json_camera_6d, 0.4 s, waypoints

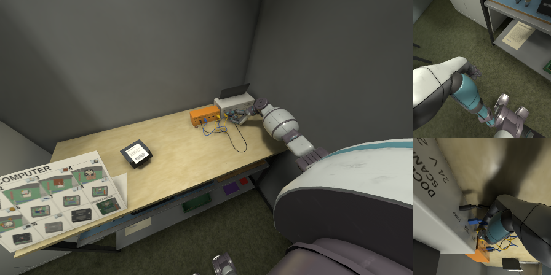R 154 -163 1003, -92 -22 31, 1 79 61, 0, tips 19 46 152, 24 71 155, 9 56 79. L -233 668 539, 47 52 71, 88 -36 -32, 119, tips 21 14 152, 30 -130 154, 6 -130 154. Base. Head -31 49. Camera 1496, 0 -66 -75
{"right": {"position": [0.154, -0.163, 1.003], "rotation": [0.383, -0.568, 0.728, 0.013, 0.792, 0.611], "gripper": 0.000, "thumb": [0.019, 0.046, 0.152], "index": [0.024, 0.071, 0.155], "middle": [0.009, 0.056, 0.079]}, "left": {"position": [-0.233, 0.668, 0.539], "rotation": [-0.087, -0.774, 0.627, 0.878, -0.357, -0.318], "gripper": 0.119, "thumb": [0.021, 0.014, 0.152], "index": [0.030, -0.130, 0.154], "middle": [0.006, -0.130, 0.154]}, "base": [0.000, 0.000, 0.000], "head": [-0.535, 0.856]}

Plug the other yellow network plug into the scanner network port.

{"right": {"position": [0.155, -0.164, 1.004], "rotation": [0.385, -0.568, 0.727, 0.011, 0.791, 0.612], "gripper": 0.000, "thumb": [0.022, 0.052, 0.150], "index": [0.025, 0.064, 0.152], "middle": [0.009, 0.055, 0.082]}, "left": {"position": [-0.234, 0.668, 0.539], "rotation": [-0.087, -0.774, 0.627, 0.878, -0.357, -0.318], "gripper": 0.119, "thumb": [0.021, 0.013, 0.152], "index": [0.030, -0.130, 0.154], "middle": [0.006, -0.130, 0.154]}, "base": [0.000, 0.000, 0.000], "head": [-0.535, 0.856]}
